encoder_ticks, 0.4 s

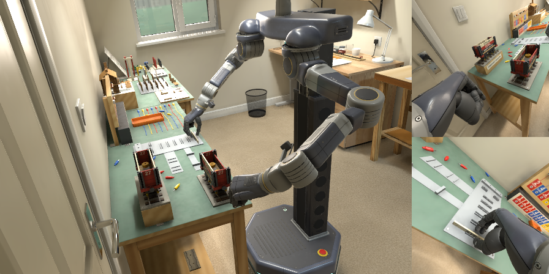R joints 92 66 -127 114 19 -44 56, 388 -286 30, 0 1 -100, 100 0 0, 16, tips 15 32 124, 23 62 126, 7 63 126, -10 40 66, -22 39 60. L joints 88 76 -96 60 135 -72 -68, 432 468 145, 2 -39 -92, -84 49 -23, 0, tips 21 -44 81, 17 -48 125, 6 -44 74, -10 -40 66, -22 -39 60. Torso joints 615. Base. Camera 692 1175 719, -22 -87 -43, -95 29 -11
3097,2800,603,3350,2264,1549,2681,16,15,32,124,23,62,126,7,63,126,-10,40,66,-22,39,60,3055,2913,958,2733,3588,1230,1273,0,21,-44,81,17,-48,125,6,-44,74,-10,-40,66,-22,-39,60,615,0,0,2048

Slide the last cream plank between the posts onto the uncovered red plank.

3090,2798,594,3340,2252,1555,2692,15,15,34,125,23,60,126,7,60,126,-10,40,66,-21,39,60,3055,2913,958,2733,3588,1230,1274,0,21,-44,81,17,-48,125,6,-44,74,-10,-40,66,-22,-39,60,615,0,0,2048
